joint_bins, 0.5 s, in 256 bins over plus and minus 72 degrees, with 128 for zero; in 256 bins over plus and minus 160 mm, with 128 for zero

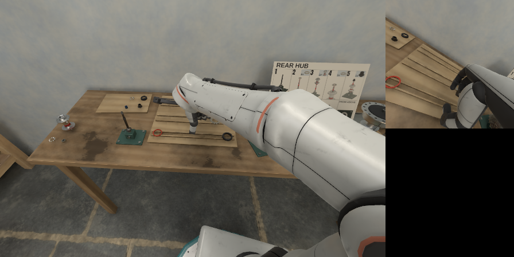R joints -41 -3 116 -49 49 49, 512 293 96, 2 -1 -100, 100 2 2, 28, tips 23 32 158, 23 102 160, 9 62 105, -14 57 94, -31 55 85. Torso joints 357. Base. Camera 18 177 604, 67 17 -72, 25 -97 0

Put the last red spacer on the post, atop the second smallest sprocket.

110 147 111 123 130 135 61 128 127 129 128 129 129 128 128 128 128 128 128 128 128 128 128 128 128 128
